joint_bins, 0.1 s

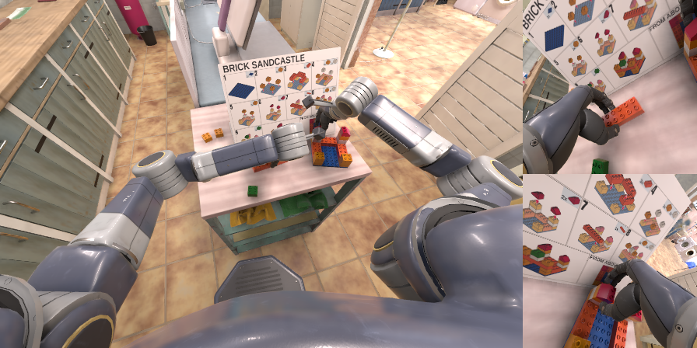R joints 62 74 -81 99 47 -76 50, 547 -308 930, 1 0 -100, 97 -26 1, 37, tips 14 20 124, 24 72 126, 6 72 125, -10 43 57, -22 41 52. L joints -11 68 -74 85 28 -108 92, 454 -103 907, 0 0 -100, -97 -23 0, 26, tips 15 -26 124, 24 -67 126, 6 -67 125, -10 -43 56, -22 -42 51. Torso joints 541. Base. Camera 102 -14 1388, 53 -9 -84, -17 -99 0

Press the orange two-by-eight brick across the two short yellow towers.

128 131 132 128 133 126 125 118 128 128 128 128 128 128 128 128 128 128 127 131 129 127 131 125 132 131 127 130 126 126 29 128 128 128 128 128 128 128 128 128 128 128 128 128 128 128 128 128 128 128
